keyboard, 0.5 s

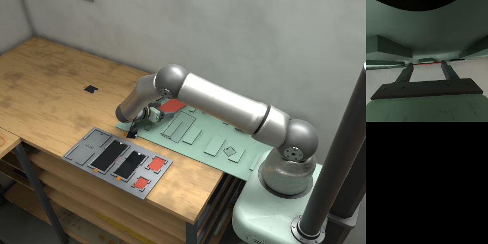R -90 967 1107, 61 48 63, -72 0 69, 73. Base. Camera 990, -1 69 73, 100 1 0

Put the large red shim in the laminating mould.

> a9 r27 w3 q3 x10
